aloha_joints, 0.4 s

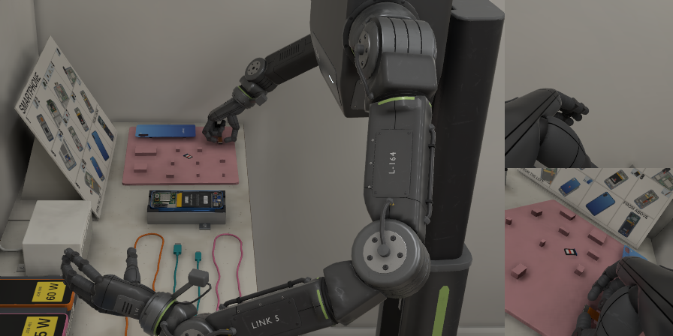R joints -39 45 19 70 117 -36 -67, 245 -543 13, 6 21 -98, 100 -7 5, 8, tips 14 24 90, 15 54 91, 5 36 62, -8 34 55, -18 32 50. L joints 6 48 -31 78 19 47 114, 510 270 249, 30 -94 17, -91 -34 -23, 81, tips 13 10 103, 18 -89 104, 3 -89 105, -11 -90 102, -24 -88 86. Torso joints 879. Base. Camera 450 1328 971, -13 -87 -48, -99 14 3
[0.101, 0.846, -0.544, 1.364, 0.331, 0.819, 1.994, 1.00, 0.013, 0.010, 0.103, 0.018, -0.089, 0.104, 0.003, -0.089, 0.105, -0.011, -0.090, 0.102, -0.024, -0.088, 0.086, -0.674, 0.786, 0.329, 1.216, 2.038, -0.620, -1.164, 0.10, 0.014, 0.024, 0.090, 0.015, 0.054, 0.091, 0.005, 0.036, 0.062, -0.008, 0.034, 0.055, -0.018, 0.032, 0.050, 0.879, 0.000, 0.000, 0.000]

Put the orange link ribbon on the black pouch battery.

[0.101, 0.846, -0.544, 1.363, 0.331, 0.820, 1.994, 1.00, 0.013, 0.010, 0.103, 0.018, -0.089, 0.104, 0.003, -0.089, 0.105, -0.011, -0.090, 0.102, -0.024, -0.088, 0.086, -0.662, 0.781, 0.324, 1.205, 2.036, -0.621, -1.171, 0.03, 0.014, 0.028, 0.090, 0.015, 0.049, 0.091, 0.005, 0.036, 0.062, -0.008, 0.034, 0.056, -0.018, 0.032, 0.050, 0.879, 0.000, 0.000, 0.000]
